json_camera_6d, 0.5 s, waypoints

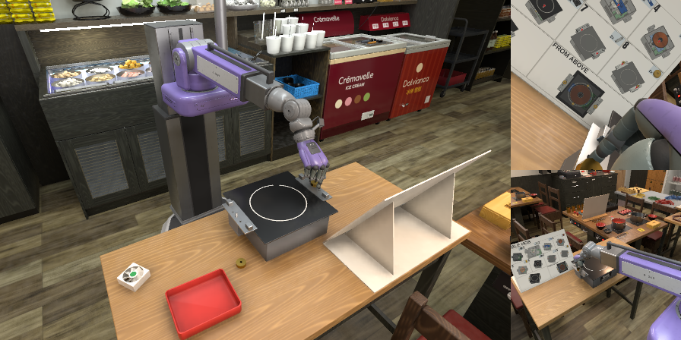R 188 37 966, -1 84 54, 46 49 -74, 4, tips 16 30 122, 15 67 123, 7 32 71, -8 28 65, -17 31 57. Base. Camera 668, 0 -84 -54
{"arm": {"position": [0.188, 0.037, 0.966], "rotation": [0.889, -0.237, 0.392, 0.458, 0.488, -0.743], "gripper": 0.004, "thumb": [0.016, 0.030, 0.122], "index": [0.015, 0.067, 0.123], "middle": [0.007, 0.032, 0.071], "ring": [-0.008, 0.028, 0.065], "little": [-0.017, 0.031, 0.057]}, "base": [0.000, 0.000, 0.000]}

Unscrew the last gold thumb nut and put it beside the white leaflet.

{"arm": {"position": [0.188, 0.037, 0.965], "rotation": [0.009, -0.540, 0.842, 1.000, 0.006, -0.007], "gripper": 0.000, "thumb": [0.016, 0.042, 0.118], "index": [0.017, 0.053, 0.120], "middle": [0.007, 0.033, 0.070], "ring": [-0.008, 0.029, 0.063], "little": [-0.017, 0.031, 0.057]}, "base": [0.000, 0.000, 0.000]}
